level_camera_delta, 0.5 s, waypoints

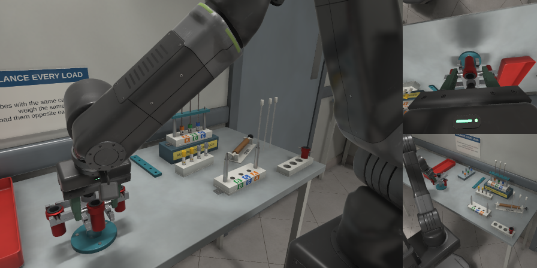R -197 314 408, -20 94 26, -80 -1 -60, 57. Camera 443, 1 36 93, 100 -3 0

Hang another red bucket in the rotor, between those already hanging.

R501504501500500500490
